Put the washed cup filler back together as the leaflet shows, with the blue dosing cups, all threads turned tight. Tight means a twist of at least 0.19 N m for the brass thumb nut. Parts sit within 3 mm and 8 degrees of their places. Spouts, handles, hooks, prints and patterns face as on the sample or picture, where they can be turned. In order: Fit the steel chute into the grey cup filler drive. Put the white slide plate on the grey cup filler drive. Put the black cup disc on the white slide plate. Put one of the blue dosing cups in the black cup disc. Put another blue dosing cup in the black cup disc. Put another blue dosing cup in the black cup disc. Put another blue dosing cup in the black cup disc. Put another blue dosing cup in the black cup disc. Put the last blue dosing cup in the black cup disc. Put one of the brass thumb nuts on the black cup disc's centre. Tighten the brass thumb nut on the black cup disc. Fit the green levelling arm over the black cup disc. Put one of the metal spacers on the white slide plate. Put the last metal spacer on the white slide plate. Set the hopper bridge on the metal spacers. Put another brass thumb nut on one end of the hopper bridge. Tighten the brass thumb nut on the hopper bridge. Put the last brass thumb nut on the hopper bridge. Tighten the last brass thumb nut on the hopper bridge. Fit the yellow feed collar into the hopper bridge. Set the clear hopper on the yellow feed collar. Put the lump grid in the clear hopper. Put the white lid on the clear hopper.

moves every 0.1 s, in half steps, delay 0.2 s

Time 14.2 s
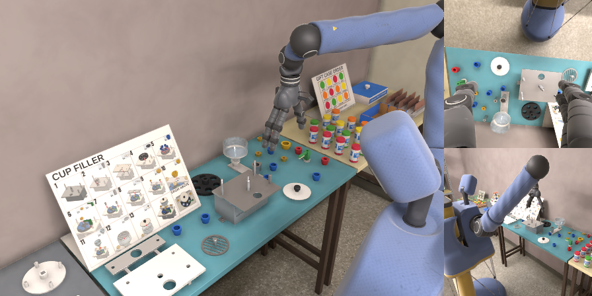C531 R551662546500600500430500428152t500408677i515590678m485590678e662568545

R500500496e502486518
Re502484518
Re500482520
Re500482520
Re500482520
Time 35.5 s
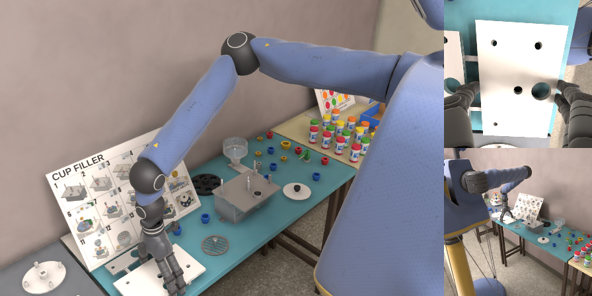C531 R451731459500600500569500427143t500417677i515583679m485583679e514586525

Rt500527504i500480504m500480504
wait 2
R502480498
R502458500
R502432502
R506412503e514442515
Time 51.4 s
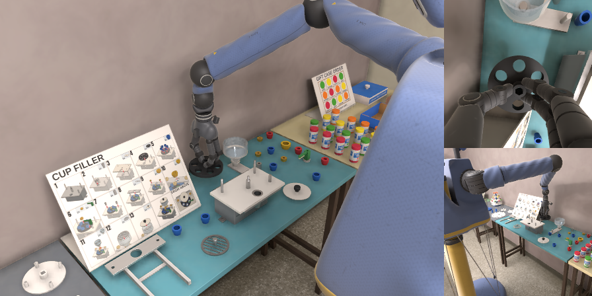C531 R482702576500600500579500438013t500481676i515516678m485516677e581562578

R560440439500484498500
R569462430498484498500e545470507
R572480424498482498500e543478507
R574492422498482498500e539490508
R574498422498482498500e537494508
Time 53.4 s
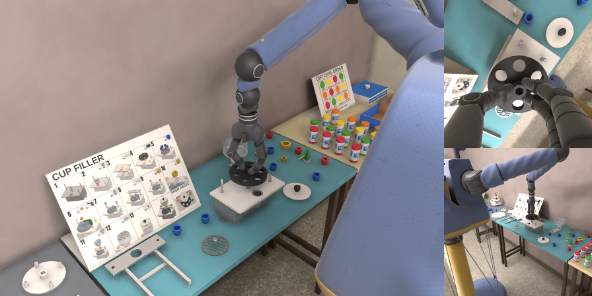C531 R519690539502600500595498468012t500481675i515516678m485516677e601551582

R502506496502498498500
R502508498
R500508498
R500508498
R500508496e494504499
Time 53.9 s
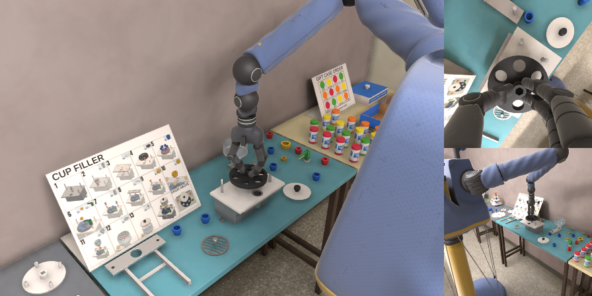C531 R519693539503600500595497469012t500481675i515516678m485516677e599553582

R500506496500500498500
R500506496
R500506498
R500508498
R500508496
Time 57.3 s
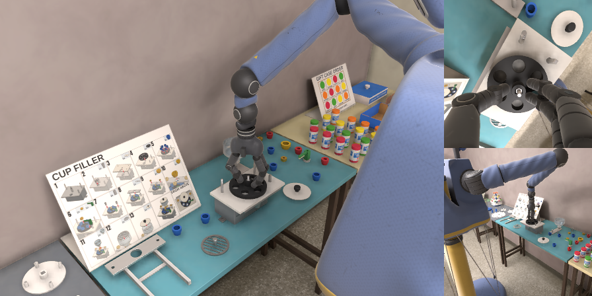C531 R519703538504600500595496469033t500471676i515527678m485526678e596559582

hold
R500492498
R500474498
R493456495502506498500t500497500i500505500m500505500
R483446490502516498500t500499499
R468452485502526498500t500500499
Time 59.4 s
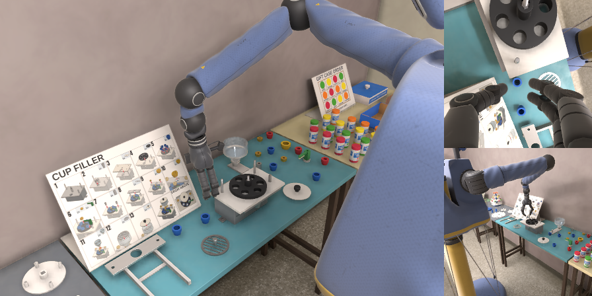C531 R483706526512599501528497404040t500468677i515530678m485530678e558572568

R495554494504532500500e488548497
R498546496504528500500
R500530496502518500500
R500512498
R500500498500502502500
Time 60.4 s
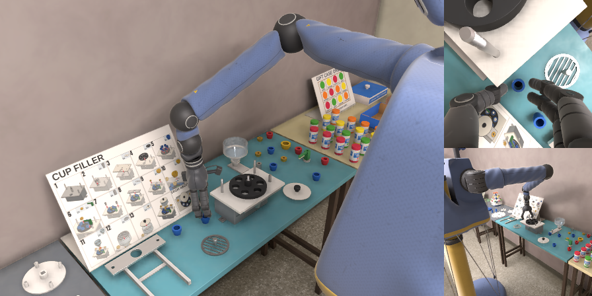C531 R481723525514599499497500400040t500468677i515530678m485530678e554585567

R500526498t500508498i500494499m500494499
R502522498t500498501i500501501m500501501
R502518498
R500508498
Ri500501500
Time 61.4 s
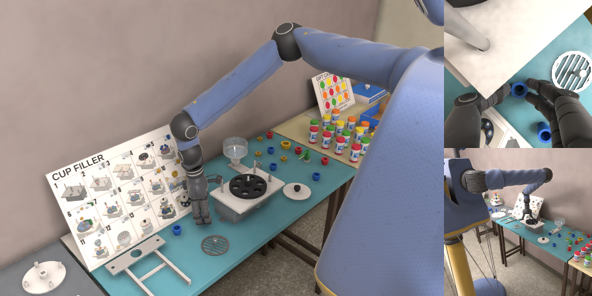C531 R481732525514599499497500400025t500475677i515523679m485523679e553591566

Rt500506498i500495498m500495498
Rt500513495i500490496m500491496
Rt500517494i500489496m500490496
Rm500490496
Ri500489496m500489496
Rt500515494m500488496
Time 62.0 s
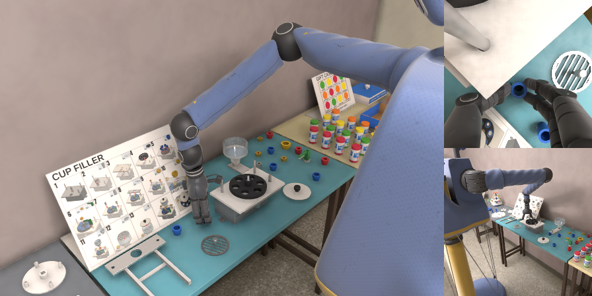C531 R481732525514599499497500400021t500477676i515521678m485521678e553591566

Rt500516494i500488496
hold
R500496498m500487495
R500480498t500516494i500487496
R500458496
R500434496e507454505
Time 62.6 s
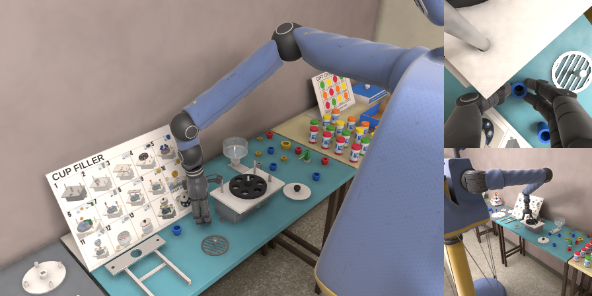C531 R481731525514599499497500400021t500477676i515520678m485521678e554590566

R498414498
R498402500500500500500
R496398504
R493400507e512436499
R483400512e505430491
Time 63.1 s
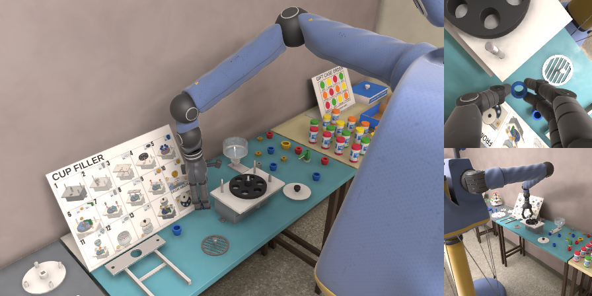C531 R481710526513599500497500400021t500477676i515520678m485521678e558575568

R472410523e492420479
R468426536e492428479
R495456545500500500500e512464499
R533486545e541488522
R569498529
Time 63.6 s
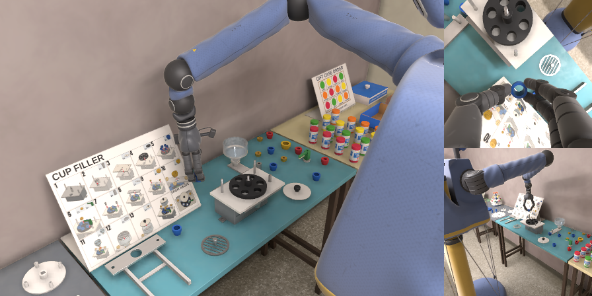C531 R475687533513599499497500400021t500477676i515520678m485521678e559557566

R593500504
R602506491
R595514488
R579534487e551520529
R563550491498500498500e537528522
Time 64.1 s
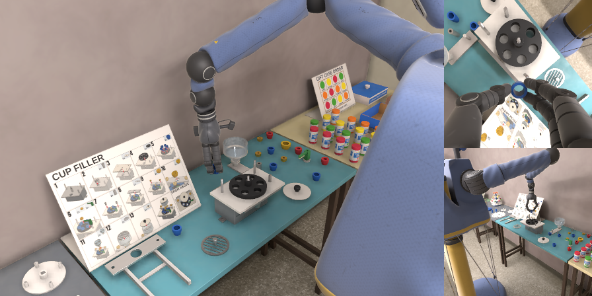C531 R497688538512599500497500400021t500477676i515520678m485521678e579556576

R536548494e520532516
R514536497
R504518496
hold
hold
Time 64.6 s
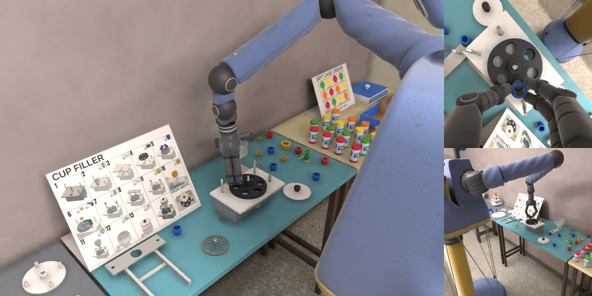C531 R509699536513599499497499400021t500477676i515520678m485521678e583562579

R500496498
hold
R498500498
R496504496
R498508496
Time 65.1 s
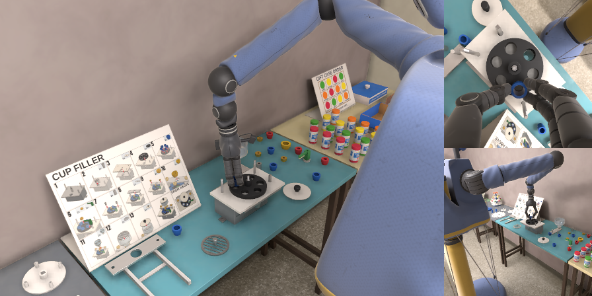C531 R509700536513599499497499400021t500477676i515520678m485521678e583563579

R500508498
R500506498
R500506498
hold
hold
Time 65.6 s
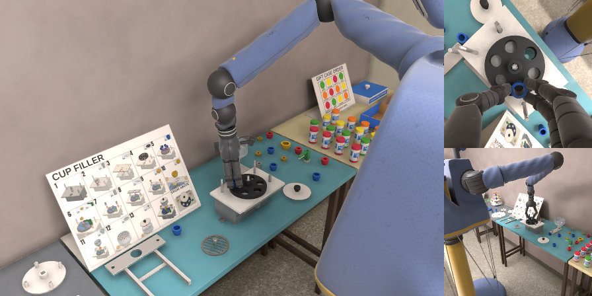C531 R508702536513599499497499400021t500477676i515520678m485521678e582564579

R500498496
hold
hold
hold
R500496498t500509497i500493498m500493498
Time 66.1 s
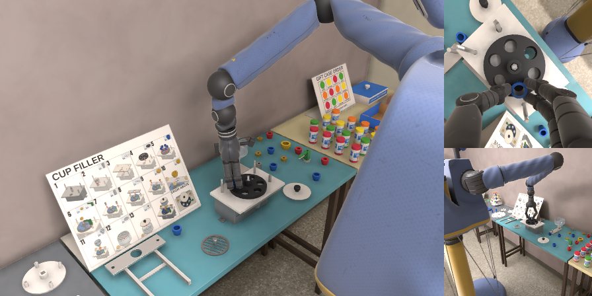C531 R508703536513599499497499400021t500477676i515521678m485521678e582565579

Rt500499500i500499500m500499500
Rt500498500i500501500m500501500
Rt500498500i500503500m500503500
Rt500498500i500503500m500503500
Rm500503500
Ri500502500
Ri500502500m500502500
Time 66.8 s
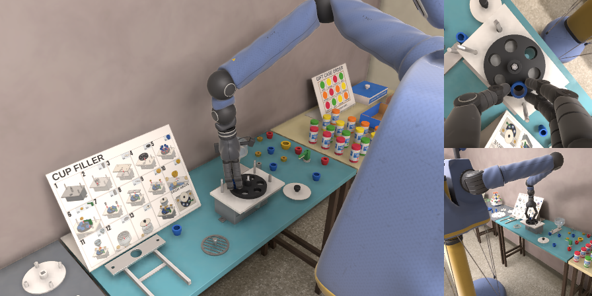C531 R508703537513599499497499400028t500473676i515524678m485524678e582565579

R500492496
R500476498
R504456502t500496500i500505500m500505500
R514438515500502502500e537464506
R525430529498502504500e562456512
R540442552498502504500
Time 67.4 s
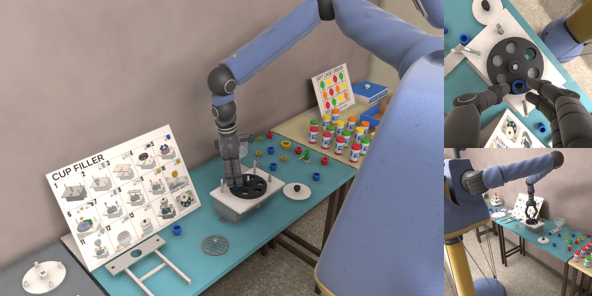C531 R509696537513599499497499400034t500471676i515528679m485528678e586559579

R551460567500504502500t500499500
R556474576500504502500
R554488577500504504500e586498517
R556496576502504504500e586502515
R556504572502502504500e580512514
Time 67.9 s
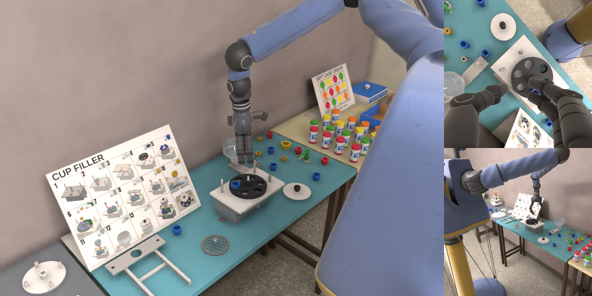C531 R521685555509600498494498400039t500468677i515530679m485531678e611553584

R556520572502502504500e574522512
R552538569502504504500e564530511
R547558559500504504500e556544512
R537570548500504504500e541550512
R528582533502504504500e521552510
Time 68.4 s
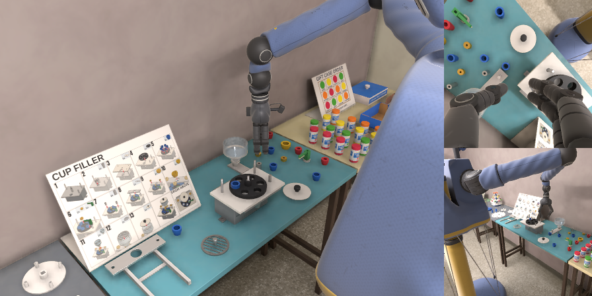C531 R536691575505600498491499400040t500468677i515530679m485531678e630559588

R518588520e513560511
R511584511502502504500e521580512
R507576505503504506500e517578508
R506558499
R502534498
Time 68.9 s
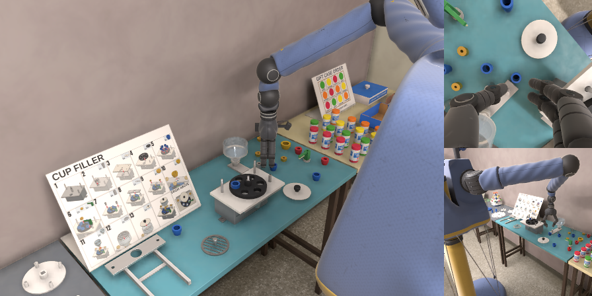C531 R542715583502600498488499401040t500468677i515530679m485531678e635577590

R500512496
R500502496
hold
hold
R498512502i500498500m500499500
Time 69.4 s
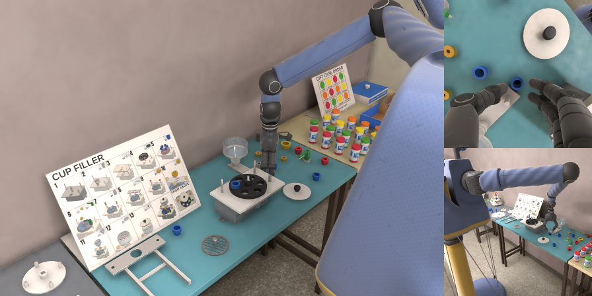C531 R542722583500600499487499401040t500468677i515530679m485531678e635580591

R496528504502500502500t500504499i500496499m500496499e500534502
R496532502t500502500i500498500m500498500e510550503
R500528498t500504499i500496499m500496499e506542501
R502524496t500500501i500501500m500500501
R500516496i500501500m500501500
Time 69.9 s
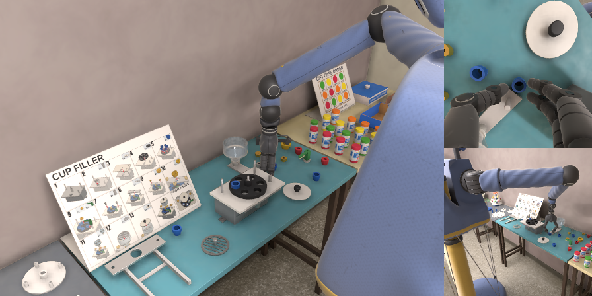C531 R542728585500600500487500401035t500471676i515528678m485528678e635587591

R500506496m500501500
hold
Rt500505500i500496500m500495500
Rt500506500i500495500
Rt500506500i500495500m500495500
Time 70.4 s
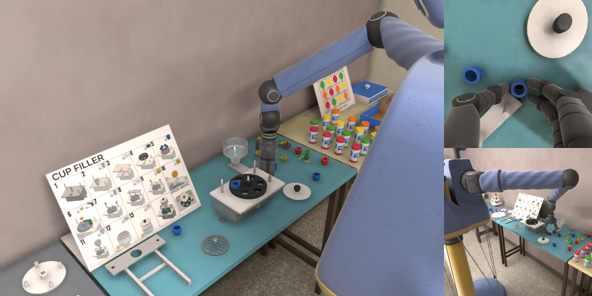C531 R542731584500600500487500401035t500471677i515528678m485528678e635589591

Rt500506500i500495500m500495500
Rt500501500i500499500m500495500
Rm500495500
R500498498t500508497i500495498m500496498
Rt500515495i500490497m500493497
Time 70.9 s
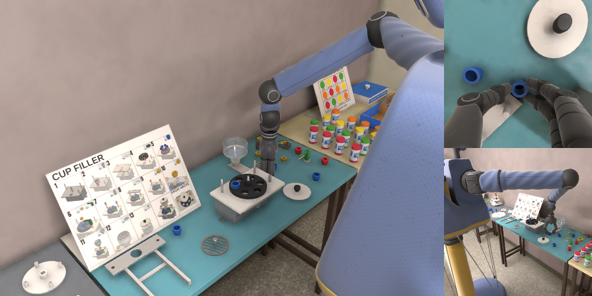C531 R542731584499600500487500401024t500476678i515524678m485522679e635589591

Rt500515495i500490497m500492497
Rm500491497
hold
Ri500489497
hold
R500494498
R500476498500496500500
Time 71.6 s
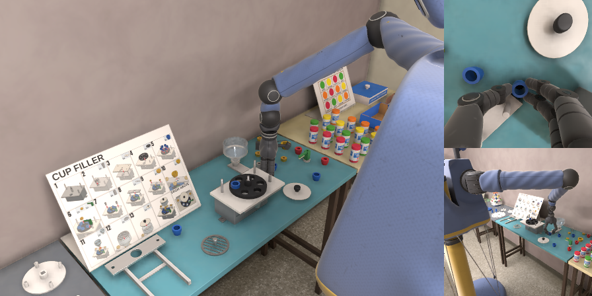C531 R542731584499600500487500401021t500478677i515523678m485521678e635589591

R500454496500490500500
R499436494500480500500
R499426494500470500500e512456499
R497420490500464500500t500513495m500490497
R495422487500462498500t500515494i500488496m500489496
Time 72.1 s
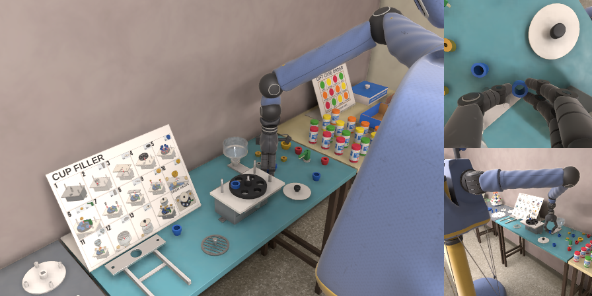C531 R542721584499600500498500400021t500478677i515523678m485521678e638582591

R492424481500462498500t500517493i500486495m500487495
R490424479500464498500
R487426471500464498500t500517493i500485495e487454493
R484430463500464498500
R479436454500462498500
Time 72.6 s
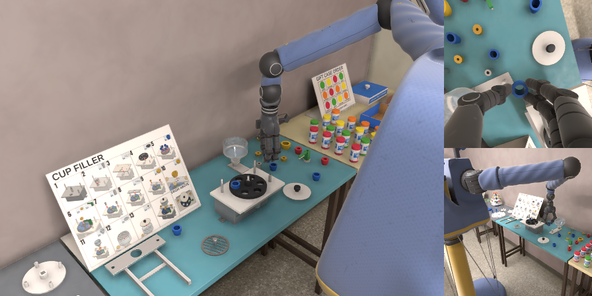C531 R540701580499600500533500406021t500479676i515523678m485521678e638569589

R476444448500464498500
R474456440500464498500t500515494i500487496m500489496
R469466435500462500500t500512496i500490497m500491497
R468478431500462500500e455482495
R468486427500464498500e445482494
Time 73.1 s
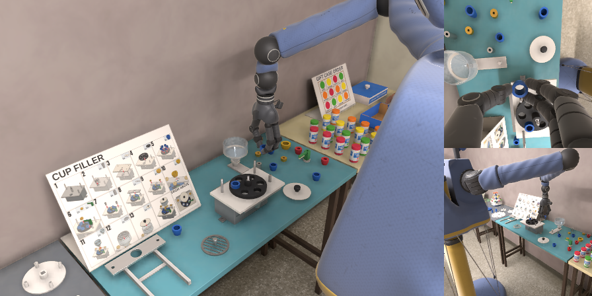C531 R534686567500600501564501423021t500479676i515523678m485521678e630560588

R468494427500464498500e443490494
R466500427500464500500e445496494
R468504429498464500500e443500492
R468506429498462498500
R468514431500462500500
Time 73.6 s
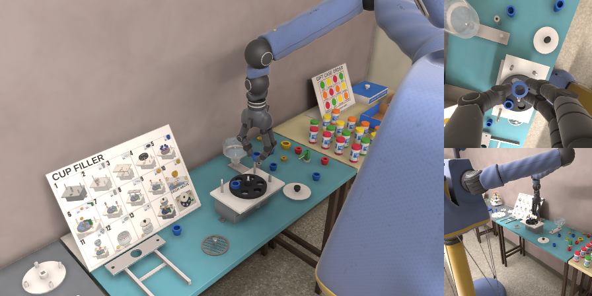C531 R525685548500600501587500450021t500479677i515523678m485521678e613556586

R471524433500464500500
R473536438500464500500
R479546450500466500500e447526492
R489546469498472500500t500513495i500489496e467524495
R494536485500478500500t500515494i500487496m500489496e482524500
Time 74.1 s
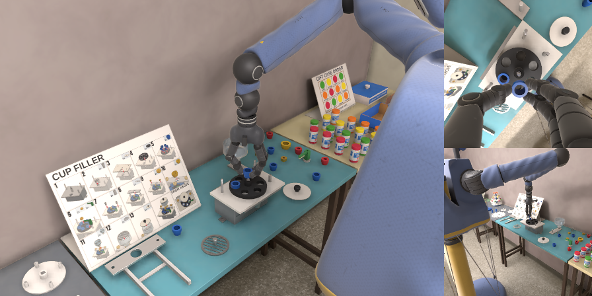C531 R517692530501600502599499483021t500479677i515523678m485521678e595560583

R499520494t500516493i500486495m500487495
Rt500514495i500488496m500489496
hold
R500496496t500512496i500489497m500491497
hold
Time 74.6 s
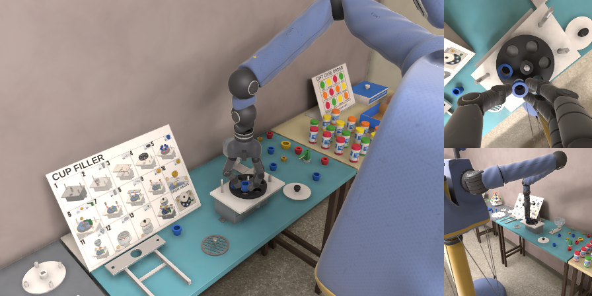C531 R516699528501600502600499496021t500479676i515523678m485521678e592563582

hold
R500500496
R500502496
R500506496
R500506496
R500506496500498498500
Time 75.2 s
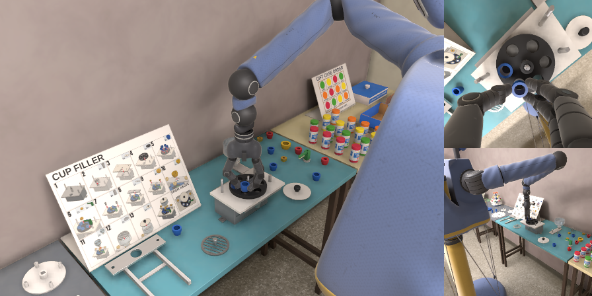C531 R515700527501600502600499496021t500478677i515523678m485521678e591564582

R500508496
R500508496500500500500
R500506498
R500504498
hold
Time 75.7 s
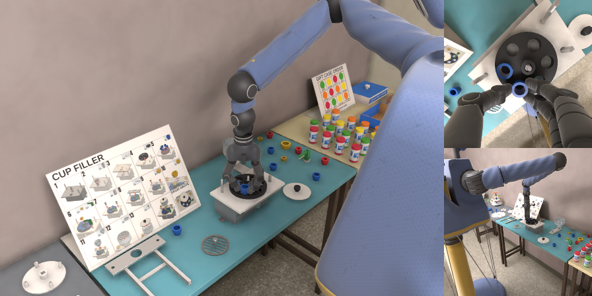C531 R515702527502600501600498497021t500478677i515523678m485521678e591566582

hold
hold
Rt500506498i500495498m500495499
Rt500499500i500499500m500499500
Rt500499500i500501500m500501500
Rt500498500i500503500m500503500
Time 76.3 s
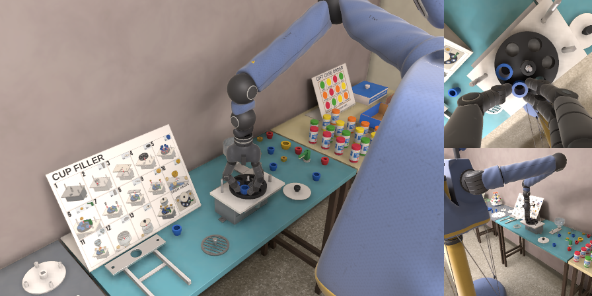C531 R515703527502600501600498497022t500477677i515523678m485522678e590566582

Rt500497500i500504500m500504500
hold
Rt500497500i500501500
R500492498t500495500i500502500m500504500
R500472498500504500500t500495500i500503500m500504500
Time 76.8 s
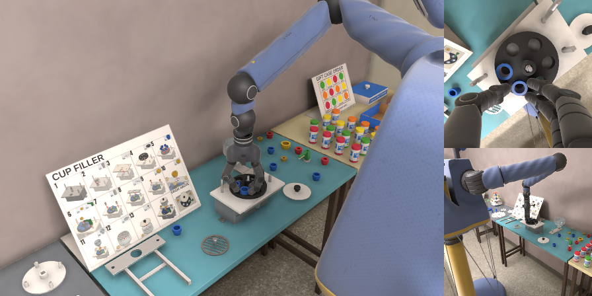C531 R515703527502600501600498497030t500473677i515527678m485526678e590566582

R504454504500508500500m500504500
R515444527500520500500e545470507
R524442552500530500500e570468513
R534454571500536500500e582478515
R539470580500536500500e586494517
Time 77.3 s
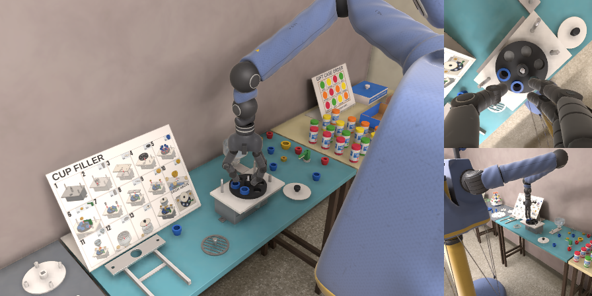C531 R518692534501600501598499483039t500469677i515530678m485530678e600559584

R537484585500536500500e582504515
R537490585500536500500e578508512
R539492584502536500500e575506510
R539494584502536500500
R539496582502536500500
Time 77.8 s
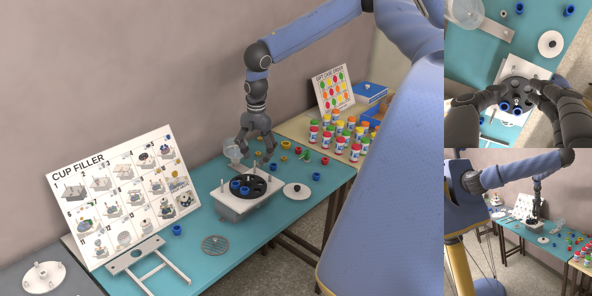C531 R529687558501600500587499450039t500469677i515530678m485530678e622559587

R539500586502536500500
R539504586500536500500e559518504
R539508584500538500500e553516502
R539516580502536500500e542520501
R536528577502536500500e534526502
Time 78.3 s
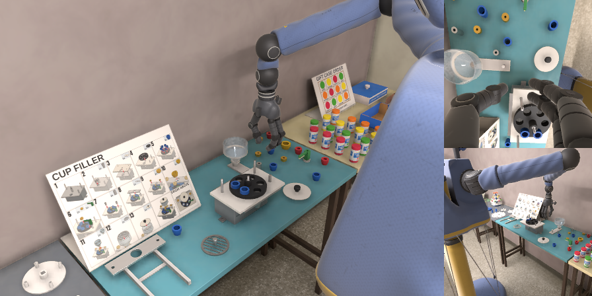C531 R540688582501600499564499423039t500469677i515530678m485530678e639562588

R534542571502536500500
R531554565502536500500
R526568554504536500500
R520576540504536500500
R513582525502534502500e492546505
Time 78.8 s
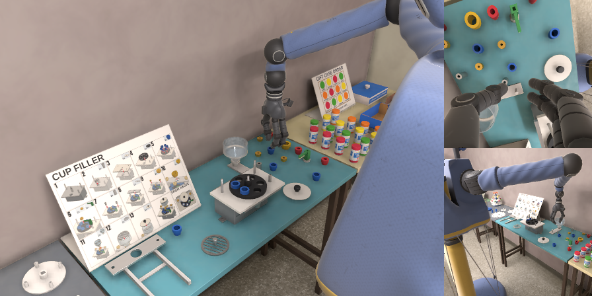C531 R548702601501600499534499406039t500469677i515530678m485530678e646572589

R507580513502532502500e490546505
R504560504502524502500
R502538498502516502500
R502518496
hold
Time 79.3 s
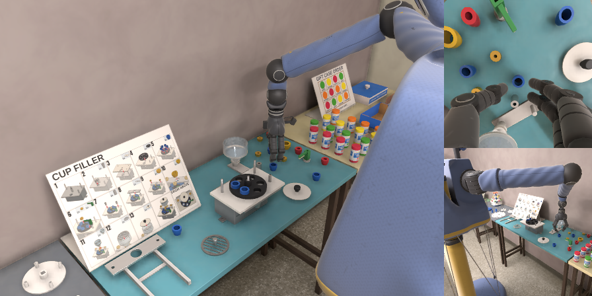C531 R551721606500600499508499400039t500469677i515530678m485530678e644582590

R500496498500500500500
hold
hold
R498514498t500502499i500498499m500499499
R496528498i500498500m500498500
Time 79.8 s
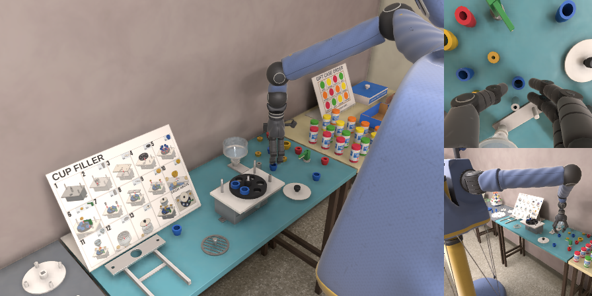C531 R551722606500600499508499400039t500469677i515530678m485530678e644583590

R498532498502500500500
R500528496
R500522496
R500516498
hold
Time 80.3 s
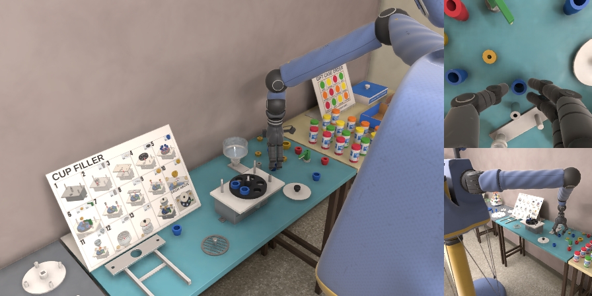C531 R550730606500600500508500400036t500470676i515528678m485528678e642587591

hold
Rt500503501i500495500m500495500
Rt500504501i500494500
Rt500504500i500494500m500495500
Rt500506500i500494500m500495500
Rt500506500i500494500m500495500
